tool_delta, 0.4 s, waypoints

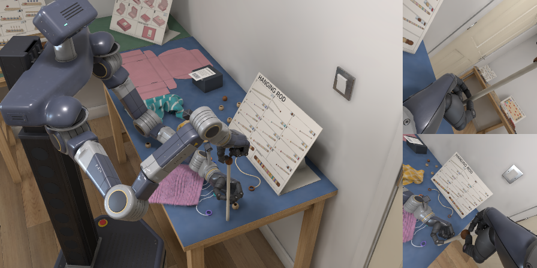R 67 879 961, 0 100 0, 72 0 70, 1, tips 18 34 107, 19 56 108, 6 44 74, -10 40 66, -21 39 60. L 66 1065 955, -9 -5 -100, -99 -7 9, 0, tips 16 -35 106, 19 -54 108, 6 -45 63, -10 -43 56, -22 -42 51. Base. Camera 1953, -1 63 78, 100 2 0

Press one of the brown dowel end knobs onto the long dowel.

R500500511500500500499t500505500i500496500m500500499r500500500l500500500 L498500500500500500500t500488495i504515487m500500501r500500500l500500500 B500500500
